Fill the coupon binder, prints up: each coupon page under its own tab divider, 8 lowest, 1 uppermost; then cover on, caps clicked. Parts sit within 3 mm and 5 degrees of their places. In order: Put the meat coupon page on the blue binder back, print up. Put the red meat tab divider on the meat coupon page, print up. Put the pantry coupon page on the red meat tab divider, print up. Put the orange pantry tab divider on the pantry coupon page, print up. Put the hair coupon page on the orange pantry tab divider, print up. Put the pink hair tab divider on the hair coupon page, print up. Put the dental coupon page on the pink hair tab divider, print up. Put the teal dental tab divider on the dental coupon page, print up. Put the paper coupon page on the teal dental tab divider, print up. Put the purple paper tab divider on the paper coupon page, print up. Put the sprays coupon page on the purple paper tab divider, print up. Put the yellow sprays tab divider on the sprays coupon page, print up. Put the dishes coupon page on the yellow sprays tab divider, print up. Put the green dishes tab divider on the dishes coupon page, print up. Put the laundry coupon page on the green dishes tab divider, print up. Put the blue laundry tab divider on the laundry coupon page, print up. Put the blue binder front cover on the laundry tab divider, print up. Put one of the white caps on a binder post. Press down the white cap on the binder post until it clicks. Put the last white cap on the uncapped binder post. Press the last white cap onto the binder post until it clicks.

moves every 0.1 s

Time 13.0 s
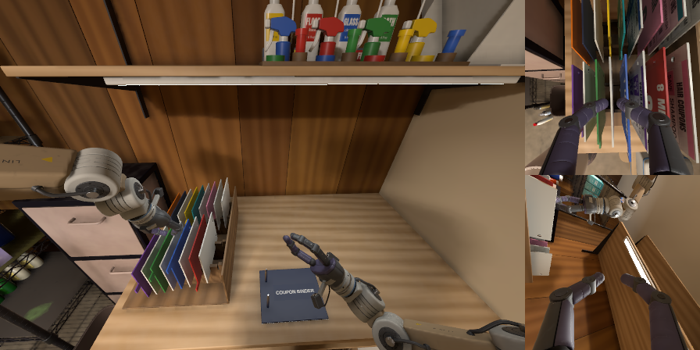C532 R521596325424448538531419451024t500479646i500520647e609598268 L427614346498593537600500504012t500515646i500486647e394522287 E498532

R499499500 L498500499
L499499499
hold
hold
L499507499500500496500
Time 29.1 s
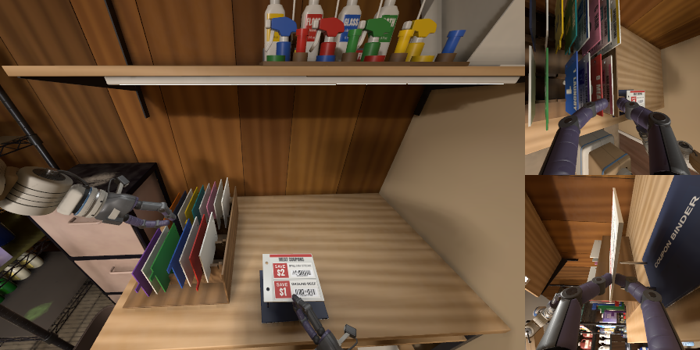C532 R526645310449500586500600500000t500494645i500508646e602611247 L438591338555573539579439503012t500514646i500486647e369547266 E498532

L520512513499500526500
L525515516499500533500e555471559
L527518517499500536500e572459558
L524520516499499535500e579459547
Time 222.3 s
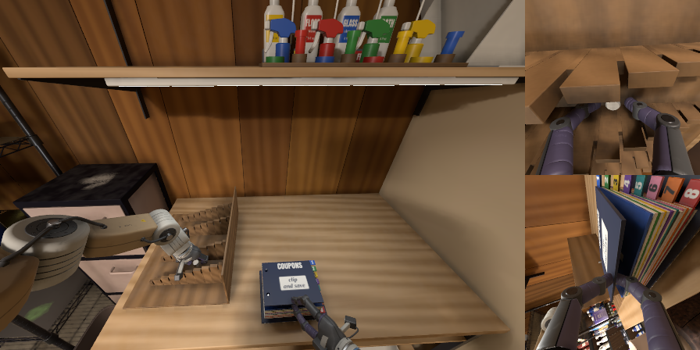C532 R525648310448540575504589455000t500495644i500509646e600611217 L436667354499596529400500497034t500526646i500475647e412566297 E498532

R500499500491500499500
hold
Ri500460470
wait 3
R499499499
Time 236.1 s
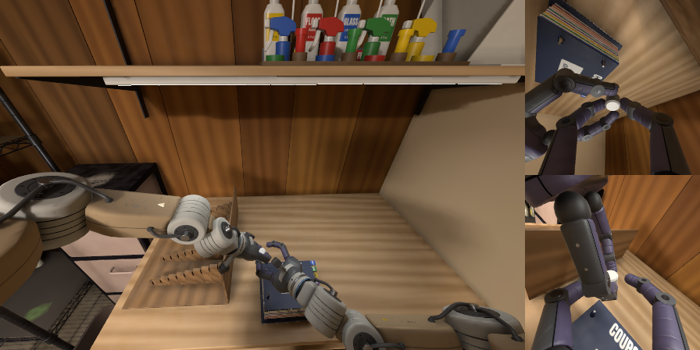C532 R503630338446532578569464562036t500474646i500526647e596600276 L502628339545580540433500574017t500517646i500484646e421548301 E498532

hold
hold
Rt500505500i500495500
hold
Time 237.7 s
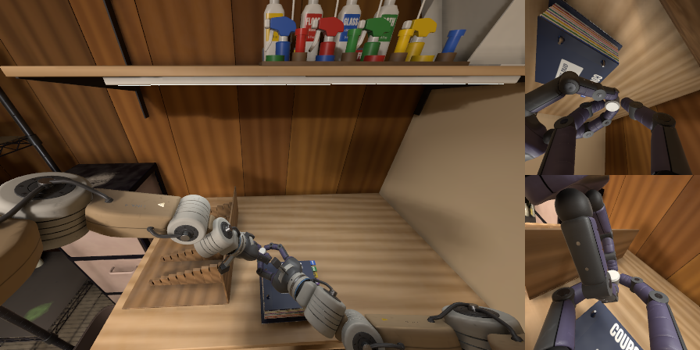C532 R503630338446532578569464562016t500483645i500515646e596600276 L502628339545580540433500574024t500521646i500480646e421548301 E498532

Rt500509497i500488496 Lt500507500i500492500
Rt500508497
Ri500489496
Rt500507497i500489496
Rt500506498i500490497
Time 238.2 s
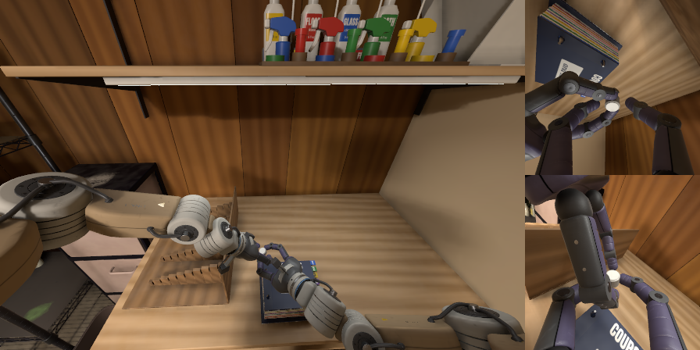C532 R503630338446532578569464562016t500483645i500516646e596600276 L502628339545580540433500574037t500527646i500473646e421548301 E498532

Ri500491497
L499497498
L495490494
Rt500505498i500492497 L488483491500501500500
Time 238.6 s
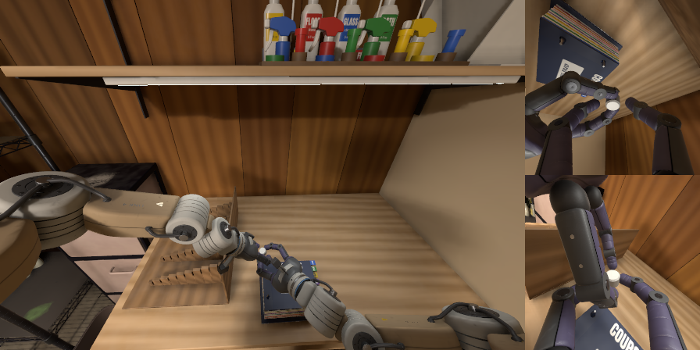C532 R503630338446532578569464562016t500483645i500516646e596600276 L501627338545580540433500574037t500527646i500473646e420547301 E498532

L473481493497506500500
R500498497 L457483496495512502500
R505498490 L445487500493518503500
R510498480499500501500 L439493502492521503500e461485483
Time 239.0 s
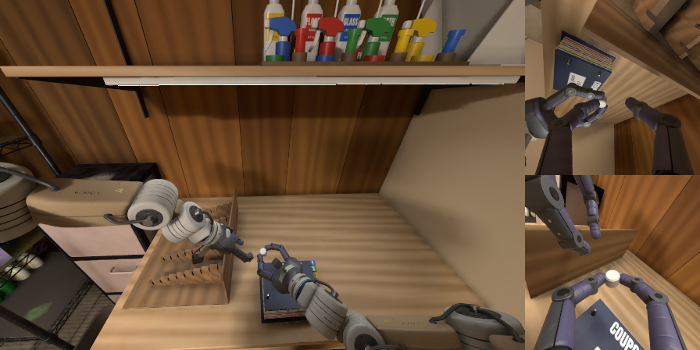C532 R504630337446532578569464562017t500483645i500516646e598600275 L485621336548583528446503584037t500527646i500473646e404541297 E498532

R514499466494502506500 L437501503491522502500
R514502456489504511500e515508476 L439508503491522503500
R508510454484505516500e510509475 L442517503492521503500
R501518460482505518500e504510478 L444524504493519503500
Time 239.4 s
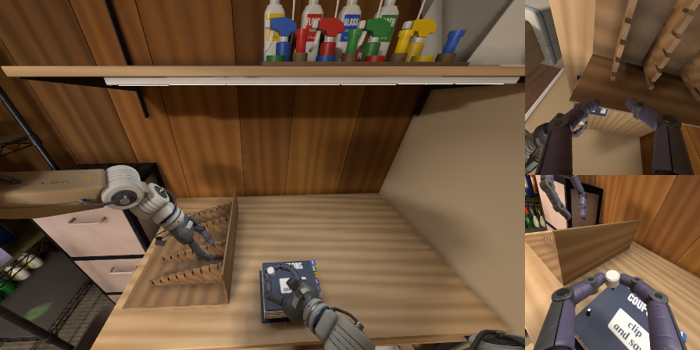C532 R509631323445535576575479563017t500483645i500516646e603603265 L462623337550587504471512595037t500527646i500473646e396538293 E498532

R495520479488504512500e498508488 L447529504493518503500
R493517499496501504500t500506498i500491496 L455529502494516503500e529524514
R495510504499500501500 L472527501496511502500e527527512
L490523499e518523506
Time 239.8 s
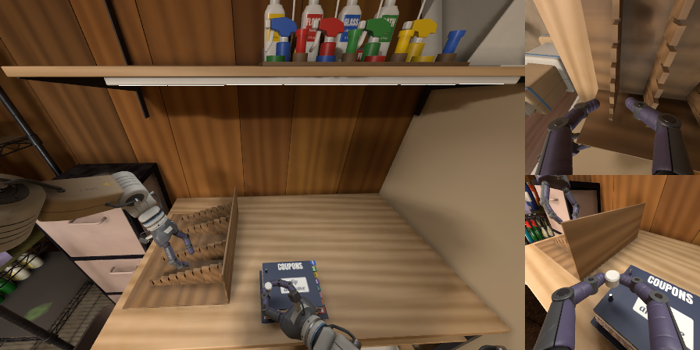C532 R507639316443538573579500561016t500483645i500515646e602606262 L440637339545587483496521598037t500527646i500473646e406547297 E498532

Rt500507497i500489496 L499512498e509513503
Rt500509497i500487495
Ri500486495
Rt500509497
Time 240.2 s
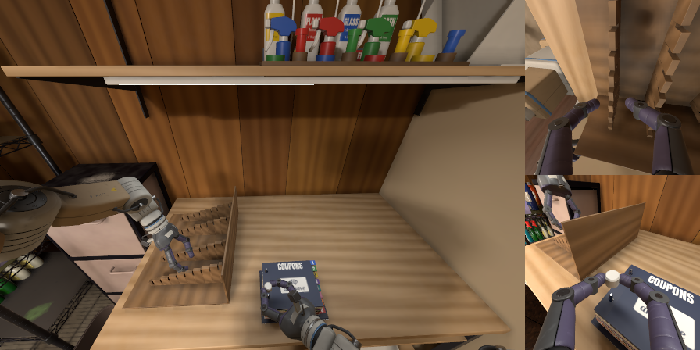C532 R507639316443538573579500562016t500483645i500515645e602606262 L439641339545588482496521598037t500527646i500473646e407550298 E498532

hold
hold
Rt500508497i500488495 L501498498
R501498499 L502498498
Rt500507497i500489496
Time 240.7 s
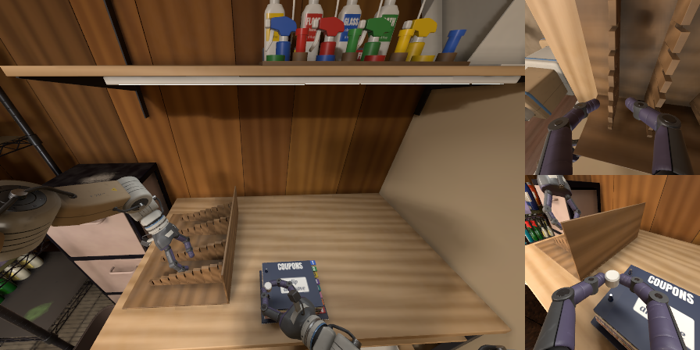C532 R507639316443538573579500562016t500483645i500515646e602606262 L439641339545588482496521598037t500527646i500473646e407550298 E498532

R501499500
hold
hold
R501506498t500509497i500488495 L505507496t500495500i500504500
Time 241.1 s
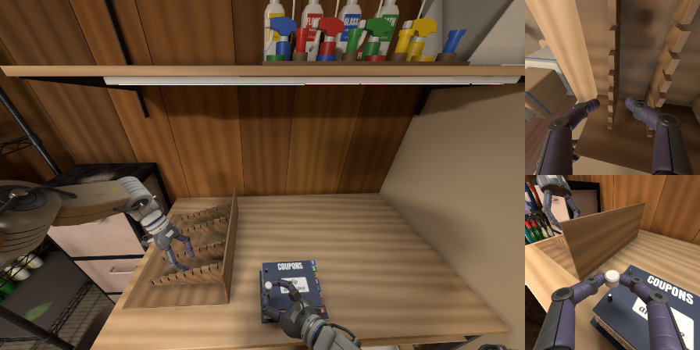C532 R507639316443538573579500562016t500483645i500515646e602605263 L439641339545588482496521598037t500527646i500473646e407550298 E498532

R501513497500500501500i500487495 L510516493501500500500
R501517496 L512521493t500495500i500504500
R500517496500500501500 L511519493t500496500i500504500
R500513498 L509514491i500504500
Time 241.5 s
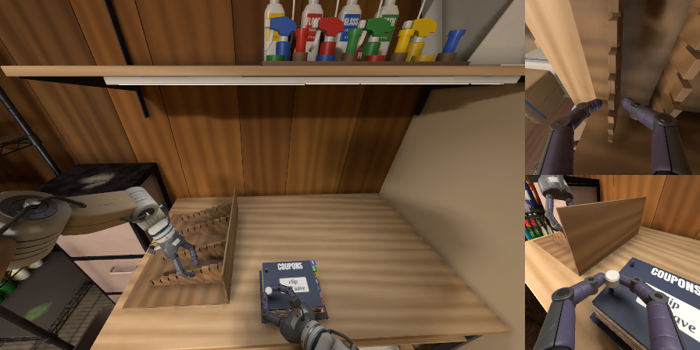C532 R507645316443537573579501562016t500483645i500515646e601607260 L443648337545588483496521598029t500522646i500477646e408555298 E498532

R500509499 L506508486t500496499i500505499
R500507498t500508498i500488496 L502503478t500489496i500516494
R500506498 L501500469500501500500t500496499i500504499
L501499462t500489497i500511497
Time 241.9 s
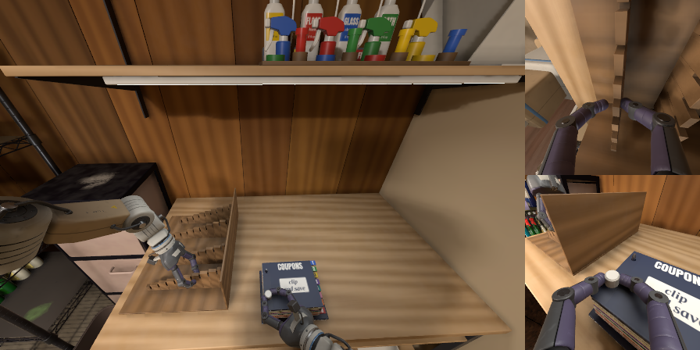C532 R507650315443537573579501562016t500483646i500515646e600608259 L445652328544588483497520598013t500518645i500488643e401555294 E498532

R501500499t500507497i500490496 L502498460500502500500t500502501i500493503
Rt500505498i500492497 L501498459t500502501i500493503
Rt500504499i500494498 L502498459499502500500t500503501
Rt500503499i500495498 L501499459
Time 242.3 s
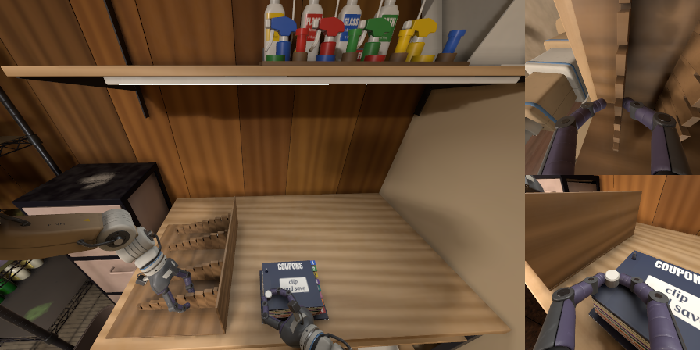C532 R507650315443537573579501562017t500483646i500515646e600608259 L446651313544588483498520598024t500523647i500482646e390554288 E498532

L502500458
R500499499 L502500458499502500500t500496499
Rt500504498 L502500459t500495499
Rt500505498i500493498 L501500459t500494499e488502488
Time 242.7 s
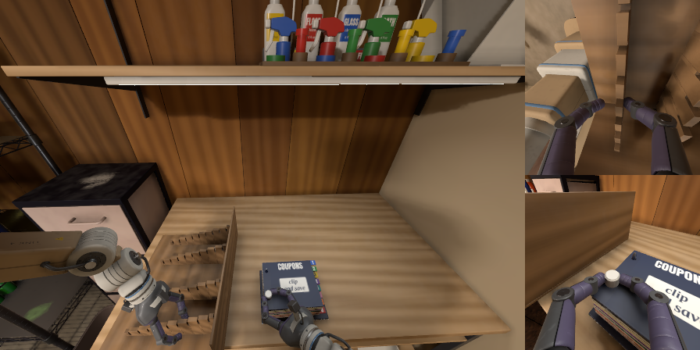C532 R507650315443537573579501561017t500483646i500516646e600608260 L446651296543588482500520598026t500523647i500481647e382554282 E498532

Rt500506498i500491497 L501500459499501500500t500494499e489500489
Rt500508497i500489496 L501500464499502500500t500493499
Rt500509497i500488495 L500498473
L496489488t500494499
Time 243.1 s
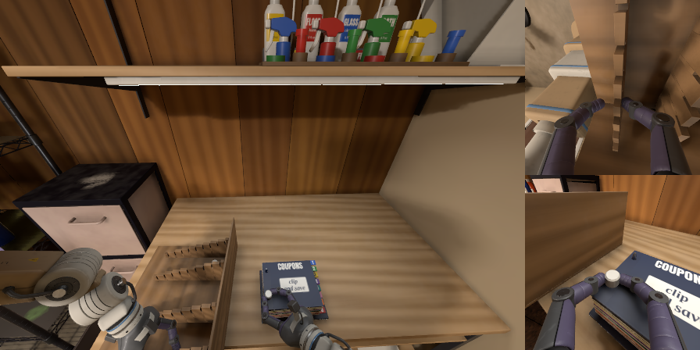C532 R507650316443537573579501561016t500483645i500516646e600608260 L446651283543588481502520598023t500521647i500481647e377554277 E498532

L491479501t500495498
Ri500488496 L489476506t500496498
L491479505t500500499
L495487503t500503501
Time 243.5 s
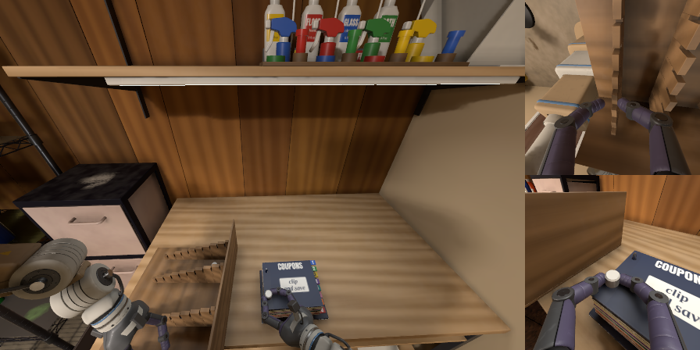C532 R507651316443537573579501561016t500483645i500516646e600608260 L442643284543588481502520598018t500516645i500481647e374549274 E498532

Lt500504501
Rt500507498i500488496 L501498500
hold
Rt500506498i500489496
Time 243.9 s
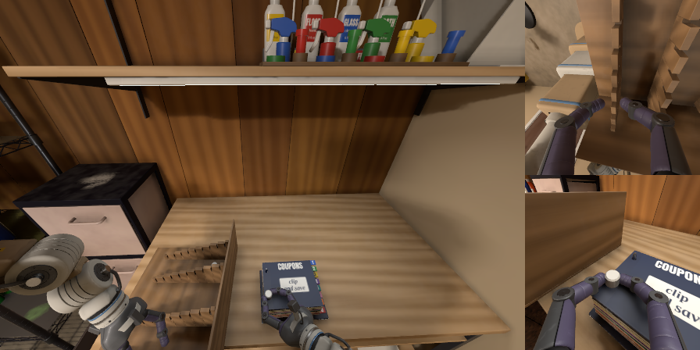C532 R507650316443537573579501561016t500483646i500515646e600608260 L442642284543588481502521598022t500519646i500481647e373548273 E498532

Ri500490497
Rt500503499i500495499 L502497504500497501500t500506500i500494500
Rt500501500i500499500 L503495513500492502500
Rt500498500i500502500 L506491526500484504500
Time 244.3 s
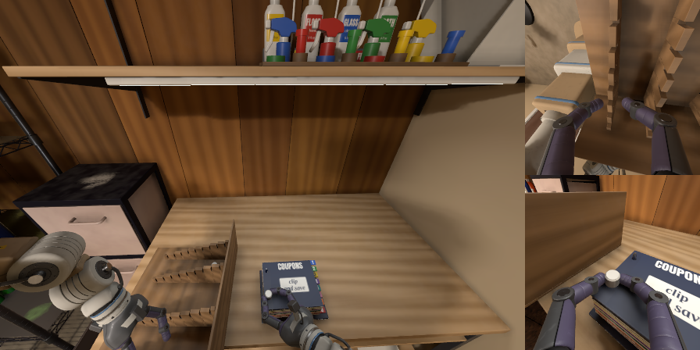C532 R507650316443537573579501561017t500483646i500516646e600608260 L442641287543589483496521598030t500524646i500477647e374548274 E498532

Rt500496500i500504500 L509486538500477507500
R501494500t500496500 L511483548500471508500
R501485499e503496505 L512482552500469509500e523486524
R497483495i500502500e500498504 L513482553500468509500e529484527
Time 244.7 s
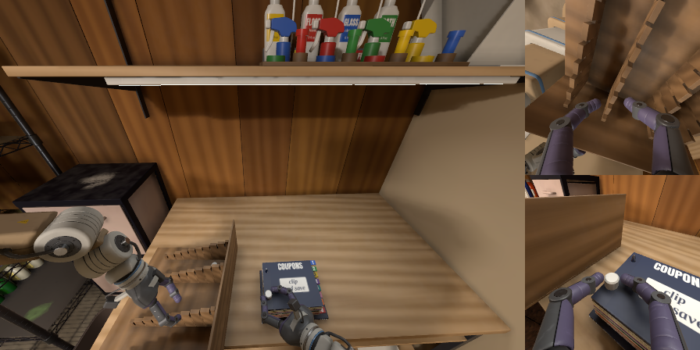C532 R507649316443537573579501561024t500479646i500519646e601607261 L445636304538592496462519591034t500525646i500475647e380544281 E498532

R490486489t500499500i500502500e493503499 L513481555501467510500
R489494488e490506496 L513481554501467510500
R493502490e492505496 L513481554500467509500
R499506493 L513482553500467509500
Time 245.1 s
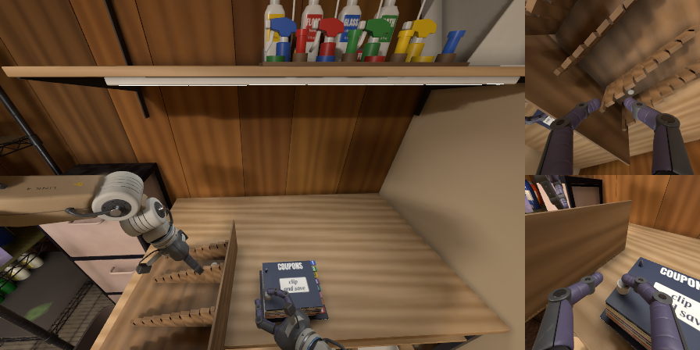C532 R503646312443537573579501561027t500478646i500521646e598609259 L451628331521597512419510557034t500525646i500475647e397538293 E498532

R502506494 L512483552501468509500
R505508494500500500500 L510489542501475508500
R506511492 L506501523501485505500
R507513490 L503507510501492503500
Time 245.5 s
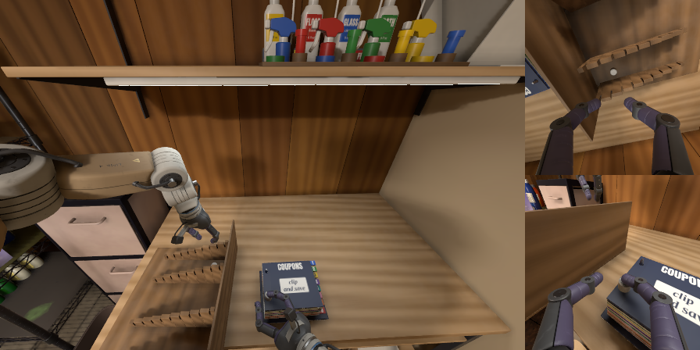C532 R503646311442535574579501562027t500478646i500521646e598610257 L454624348506598516403501526034t500525646i500475647e416537300 E498532

R507515489i500502501 L501505503
R507517489
R508520489
R509521489
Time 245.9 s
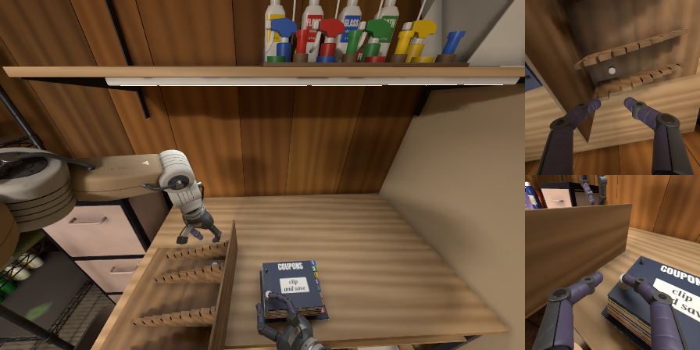C532 R505647310442532575579500562028t500478646i500522647e599610256 L455626350503598517402500522034t500525646i500475647e419538301 E498532

hold
R502499499500500500500i500500499
hold
R501499500
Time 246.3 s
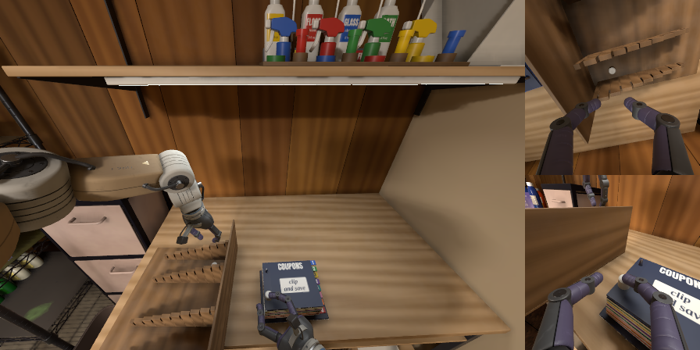C532 R505647310441530575578498562028t500478646i500522646e598610256 L455626350503598517402499522034t500525646i500475647e419538301 E498532

hold
Ri500500501
R498498500497501500500 L499504499
R495496504494501498500 L499515500
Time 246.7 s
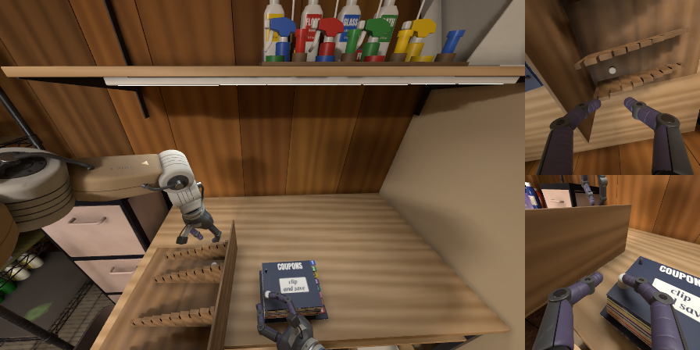C532 R504647310442532575579500562028t500478646i500522647e598610256 L455627350503598517402499522034t500525646i500475647e419538301 E498532

R495495509494500498500 L499525500
R502494511496500499500 L499534499
R509498509 L499539499
R510505507 L500540498
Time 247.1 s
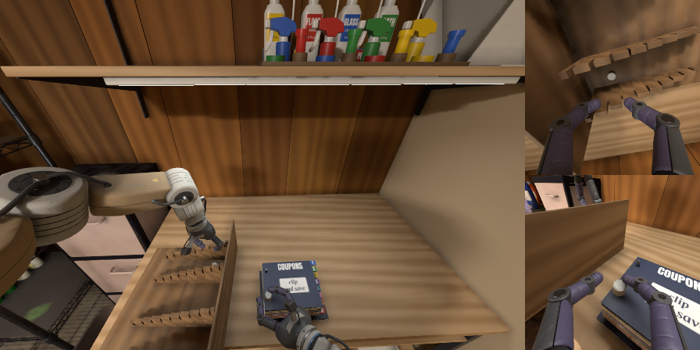C532 R505646314443538573579502561028t500478646i500522647e600608259 L454641350503599517402500522034t500525646i500475647e421547301 E498532

R507510504 L500540498
R503512501 L500539499
R500510499e497500502 L499536498
R499505499e497499503 L500531498
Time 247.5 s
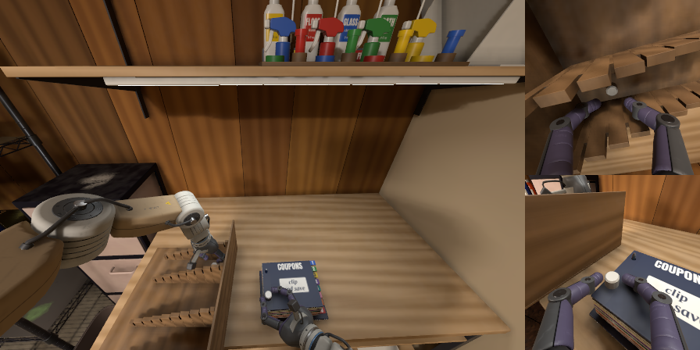C532 R507650315443538573579502561028t500478646i500522647e600608259 L454656350503599517402499522034t500525646i500475647e425559300 E498532

Re499499503 L500525499
L500517499
L500510498
L500503498
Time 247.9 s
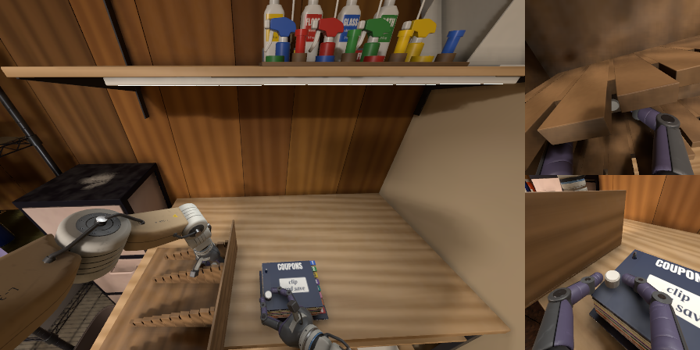C532 R507651315443538573579502561028t500478646i500521647e599608260 L454667350503598517402500522033t500525646i500476646e429566299 E498532

Ri500500499
R500499499
hold
Rt500505500i500496500 Lt500495500i500504500
hold
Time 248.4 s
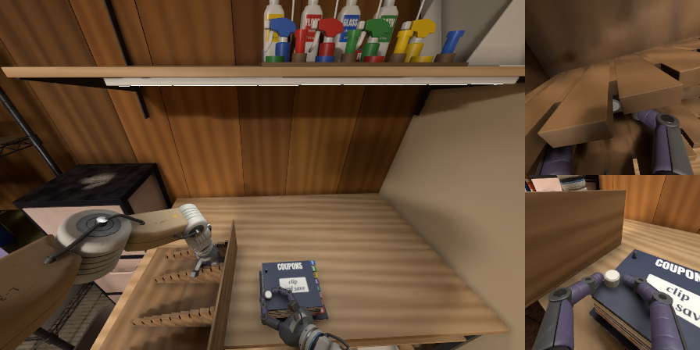C532 R507651316443538573579502561026t500479646i500521646e599608260 L454667350503598517402500522033t500525646i500476646e429566299 E498532

hold
Rt500502499i500497499 L499501498t500495500i500504500
Rt500507497i500490496 Lt500495500i500504500
Rt500509496i500487495 L500501498499500499500
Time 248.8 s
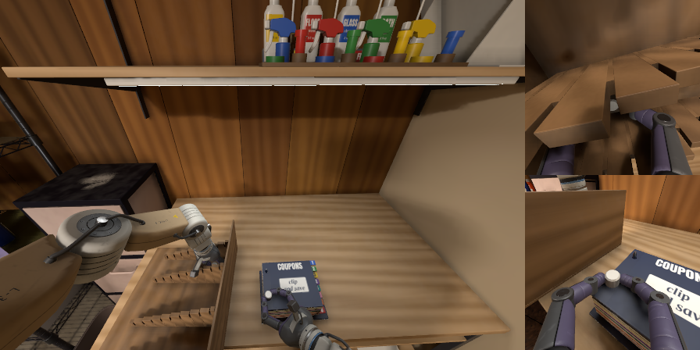C532 R507651316443538573579502561018t500483646i500517646e600608260 L454667351503598517402499522024t500521646i500480646e429566300 E498532

Lt500499499i500500501
Rt500510496i500487495 Lt500489496i500514495
Ri500487495 Lt500479491i500528487
Rt500511496i500486494 Lt500474488i500535481
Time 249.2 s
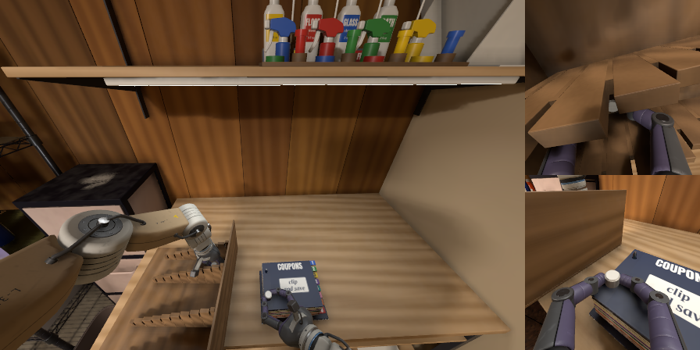C532 R507651316443538573579502561016t500483645i500515645e599608260 L454667351504599517402500522015t500516644i500485645e430566299 E498532

Lt500478490i500531483
Ri500485494 Lt500480492i500528486
Lt500483493i500526488
Lt500484493i500524489
R500498499 Lt500486494i500522490
R500496499 Lt500487495i500520491
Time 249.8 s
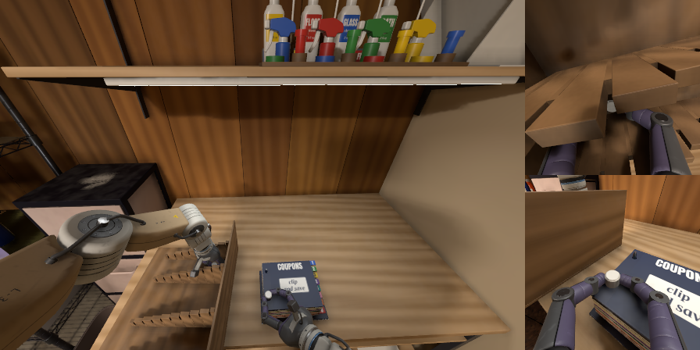C532 R507651316443538573579502561016t500484645i500515645e599608260 L454667351504599517402500522014t500515645i500484645e430566299 E498532

R500495499 L499494498t500488495i500519492
Rt500512496i500484494 L499484498t500488496
Rt500513495 L499470498t500492498i500512496
Rt500512495 L500457498t500497499i500505499
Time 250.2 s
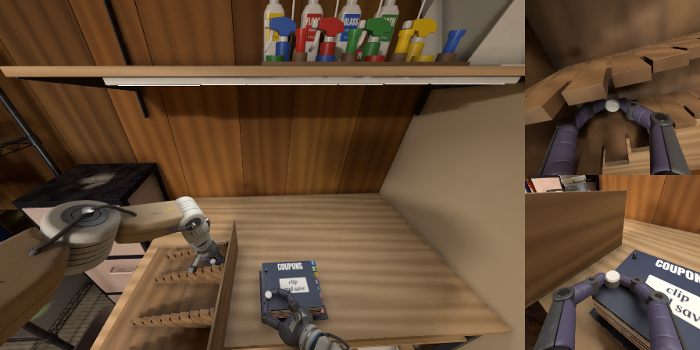C532 R507651315443538573579502561015t500484645i500515645e600608260 L454658350504598517402500522015t500516646i500484645e426562300 E498532

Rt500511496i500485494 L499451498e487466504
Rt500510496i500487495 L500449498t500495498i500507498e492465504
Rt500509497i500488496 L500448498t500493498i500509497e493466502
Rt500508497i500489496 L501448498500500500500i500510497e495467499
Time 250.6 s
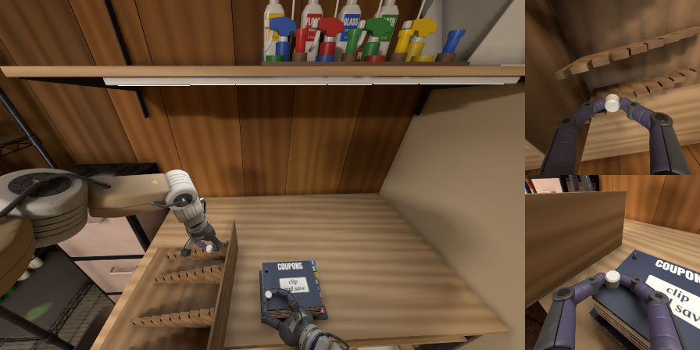C532 R507650315443538573579502561016t500484646i500516646e600608260 L454637350504598517402500522016t500516645i500484646e420546301 E498532

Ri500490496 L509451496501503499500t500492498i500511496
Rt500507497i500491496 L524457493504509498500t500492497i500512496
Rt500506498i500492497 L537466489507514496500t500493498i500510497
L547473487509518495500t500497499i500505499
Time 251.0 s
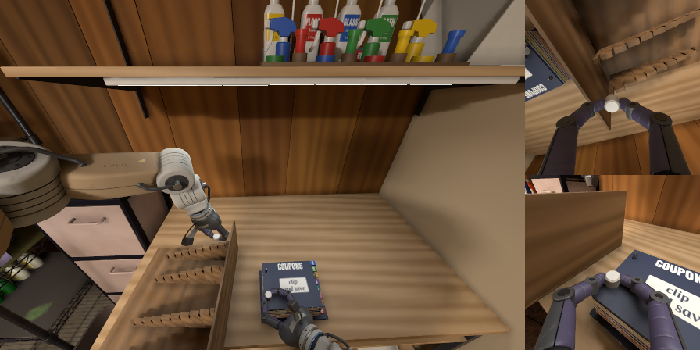C532 R507651315443538573579502561016t500484646i500516646e600608260 L466620347511596524407502536016t500516646i500484646e418535300 E498532

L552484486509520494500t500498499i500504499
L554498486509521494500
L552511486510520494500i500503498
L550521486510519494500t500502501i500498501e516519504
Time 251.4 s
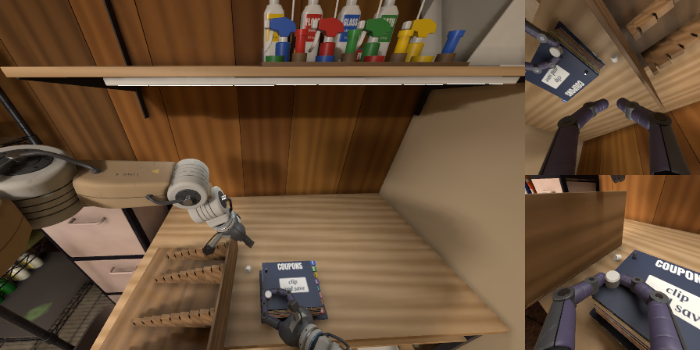C532 R507651315443538573579502561017t500483646i500516646e600608260 L487620343525592531420502560011t500514645i500487645e422537301 E498532

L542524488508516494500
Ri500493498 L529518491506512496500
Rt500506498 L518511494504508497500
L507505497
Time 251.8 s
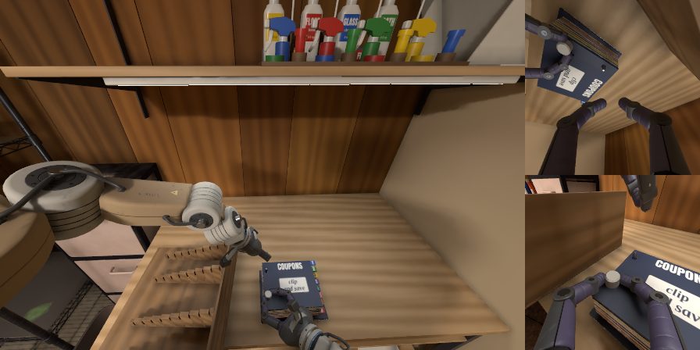C532 R507650315443538573579502561017t500483646i500516646e599608260 L502628339537587533433500575017t500517646i500484647e428544302 E498532

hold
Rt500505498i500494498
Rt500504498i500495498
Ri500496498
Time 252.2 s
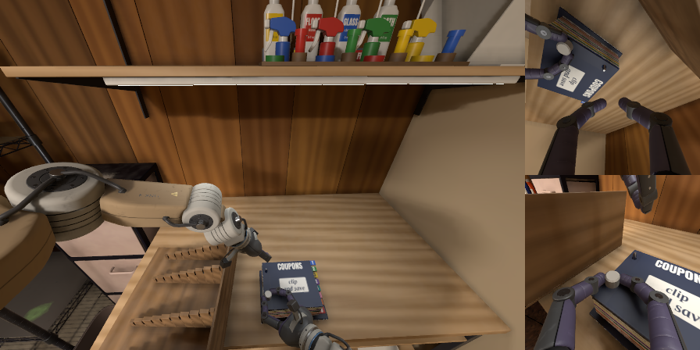C532 R507650315443538573579502561017t500483646i500516646e600608260 L502628339537587533433500574017t500517646i500484647e428544302 E498532

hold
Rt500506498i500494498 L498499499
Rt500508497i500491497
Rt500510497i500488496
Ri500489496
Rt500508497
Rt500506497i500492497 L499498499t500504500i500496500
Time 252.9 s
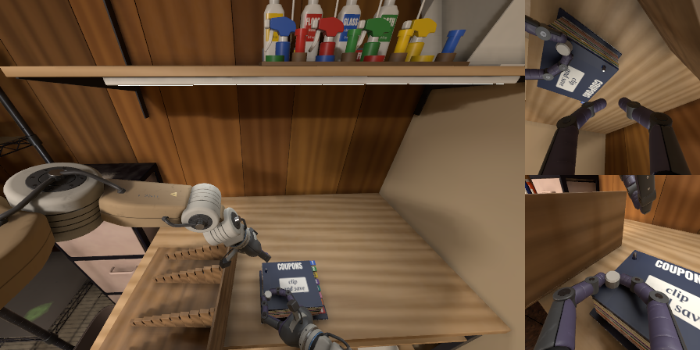C532 R507650315443538573579502561016t500483646i500516646e600608260 L501629339537587533433500574017t500517646i500484647e427544302 E498532

Rt500502499i500497499 L492495501499495500500t500509500i500491500
R500499498t500499500i500501500 L483492502498489501500t500508500
R500500498t500497500i500503500 L471487505497482502500
Rt500496500i500505500 L461484507495475502500
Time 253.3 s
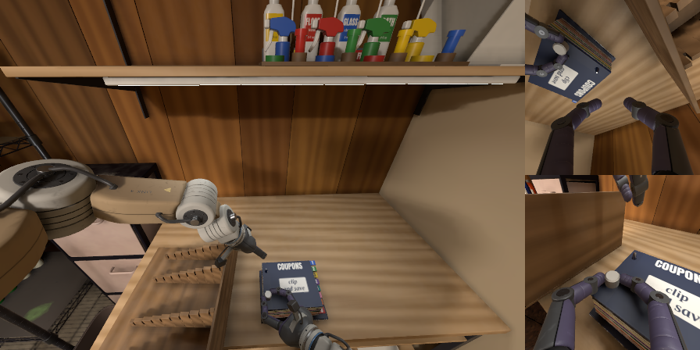C532 R507650315443538573579502561020t500481646i500517646e599608260 L494626341531588536423501563033t500525646i500476647e424542302 E498532

R501491497t500491500i500509500 L456483509494471502500
R503480496501500499500t500493500 L453485510493469502500e492487498
R508466499504499495500 L452489511493468503500e495488498
R513455502508497490500 L452493511493468503500e498493499
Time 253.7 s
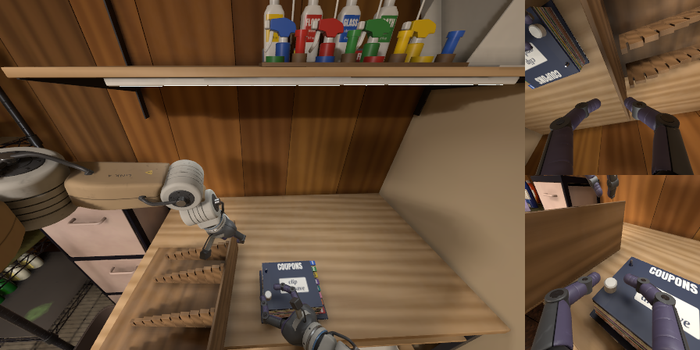C532 R509643315443538573579498562036t500473646i500525646e603606260 L474620346511592536403503522034t500526646i500475647e420537301 E498532

R517449508512496485500i500501501 L454496510494470503500
R518447512515496482500 L455499509494471503500
R508465516512497486500e504489516 L468506506496480502500
R498486518507498492500 L483511503498489501500
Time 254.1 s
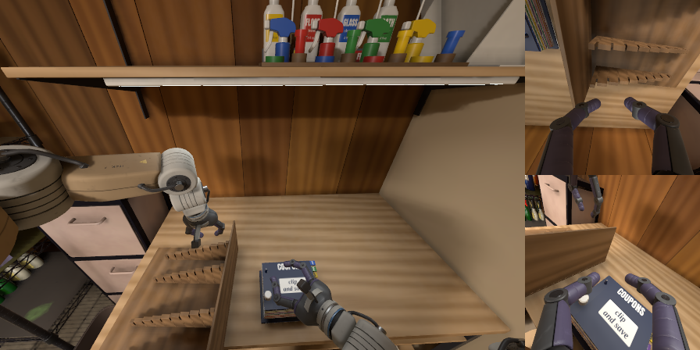C532 R515625319447537576572473563037t500473646i500526647e607601265 L457620350496595531401501485034t500526646i500475647e418537300 E498532

R494497513 L494508501499496501500
R497498504501500499500 L499502499
hold
R500499497
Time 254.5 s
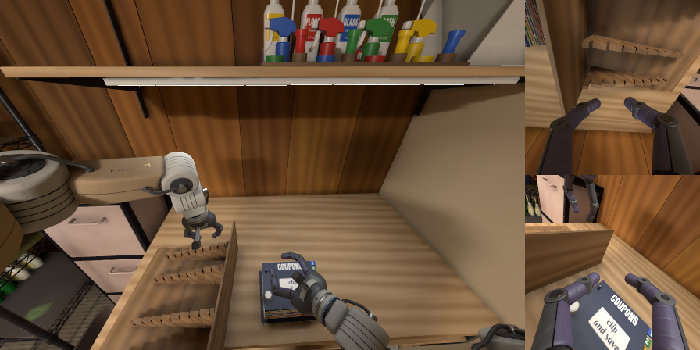C532 R514623324448536577570467563037t500473646i500526647e606600268 L454623350494596529402500480034t500526646i500475647e419539300 E498532

hold
hold
hold
R498499498
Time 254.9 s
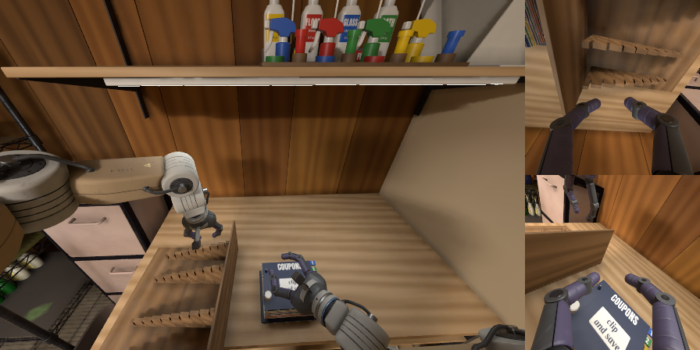C532 R514623324448536577570467563037t500473646i500526647e606600268 L454623350494596529402500480034t500526646i500475647e419539301 E498532

hold
R499499498
hold
hold
L498498500499494497500
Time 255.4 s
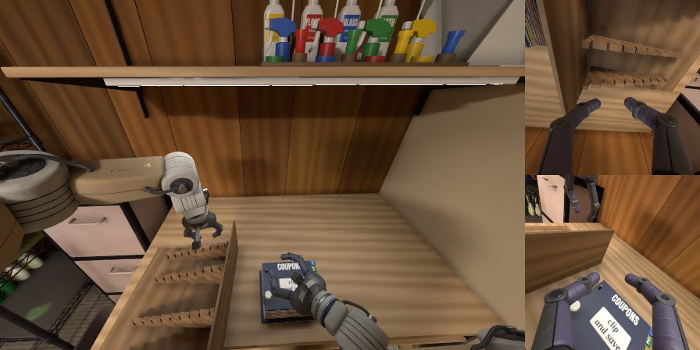C532 R513623324448536577570467563037t500473646i500526647e606600268 L454623350494596529402500479034t500526646i500475647e419539301 E498532

L495498501498488494500
L492497502496481491500
L490497504495475489500
L490497505494471487500e496499499
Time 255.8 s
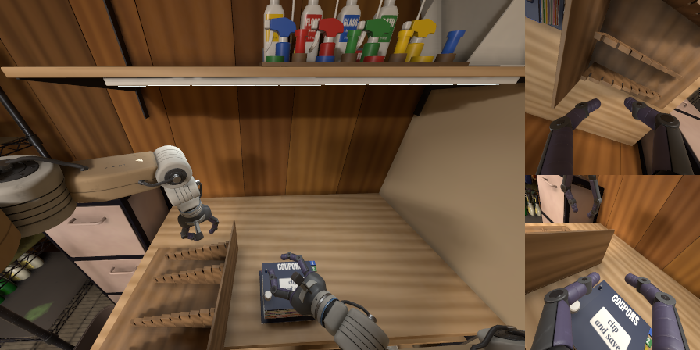C532 R513623324448536577570467563037t500473646i500526647e606600268 L451623352500598521414511449034t500526646i500475647e416540300 E498532

L489497505494469486500e492498498
L489496505494469486500
L489496504494470486500
L489497504495471486500
